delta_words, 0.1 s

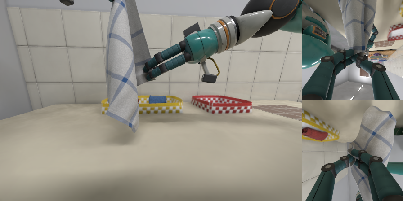R -1 -17 269, -87 41 26, -29 -1 -96, 0, tips 0 -5 146, 12 5 148, -12 3 147. L -73 -167 233, 72 62 -30, 39 0 92, 0, tips 0 5 143, 12 -4 145, -12 -5 145. Base. Head -3 12. Camera 934, 0 21 98, 100 0 0

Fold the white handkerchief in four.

R right 7 up 5 near 4 tipnear 1 ccw 1 tipright 4t500521488i500483491m500485492 L left 2 down 5 near 3 ccw 2 tipleft 1t500483491i500513494m500514493 B500500500
